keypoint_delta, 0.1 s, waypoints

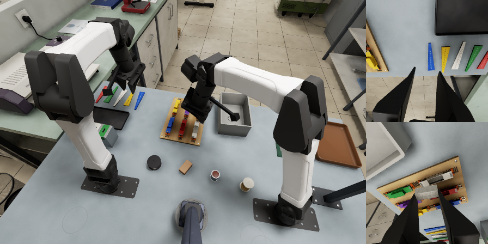R 84 538 417, -16 98 14, -44 6 -90, 37. L -221 489 521, 3 97 22, -91 -7 42, 40. Camera 636, 0 80 59, 100 0 0

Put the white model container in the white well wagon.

R489506500491501494504500498 L500501499501500500501500500
